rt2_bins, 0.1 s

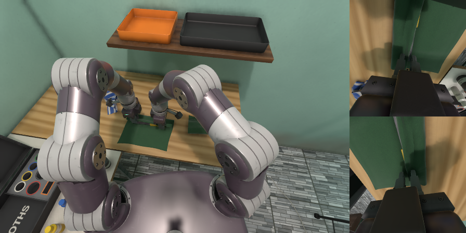R 416 18 789, 1 1 -100, 96 -27 1, 18. L 459 154 797, -1 0 -100, -96 26 1, 18. Base. Head -6 56. Camera 13 -6 1461, 55 -6 -83, -10 -100 0

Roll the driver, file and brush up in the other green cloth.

0 126 129 128 128 128 128 206 125 129 128 128 128 128 206 128 128 128 128 128
